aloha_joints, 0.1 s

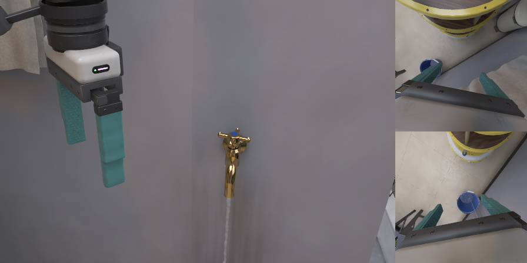R joints 10 28 -4 122 -15 28 -1, 495 -262 860, 0 0 -100, 0 100 0, 110. L joints -9 13 0 136 -16 34 23, 418 118 939, 0 0 -100, 0 100 0, 110. Camera 346 -688 1127, 52 71 -48, 81 -59 1
[-0.160, 0.219, -0.002, 2.368, -0.283, 0.598, 0.395, 1.00, 0.180, 0.494, -0.072, 2.132, -0.258, 0.491, -0.017, 1.00]

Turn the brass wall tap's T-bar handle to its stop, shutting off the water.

[-0.160, 0.220, -0.002, 2.367, -0.283, 0.598, 0.395, 1.00, 0.185, 0.507, -0.061, 2.113, -0.261, 0.482, -0.035, 1.00]
